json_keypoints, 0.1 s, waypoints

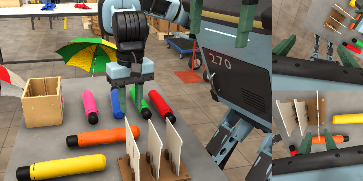R 480 0 212, -2 0 -100, 99 -11 -2, 32. L 393 180 430, 0 0 -100, 0 -100 0, 110. Base. Camera 784 550 548, -46 -78 -42, -87 50 1
{"right": {"points": [482.7, 0.5, 331.8, 454.5, 3.3, 212.4, 505.8, -2.7, 211.3]}, "left": {"points": [393.1, 180.3, 550.1, 393.0, 115.2, 430.2, 392.9, 245.2, 430.0]}, "base": [0.0, 0.0, 0.000]}

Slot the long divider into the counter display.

{"right": {"points": [489.1, 9.2, 294.8, 462.1, 17.2, 175.3, 511.7, 2.9, 174.3]}, "left": {"points": [392.4, 180.0, 550.8, 392.6, 114.9, 430.9, 392.4, 244.9, 430.7]}, "base": [-0.1, 0.2, 0.000]}
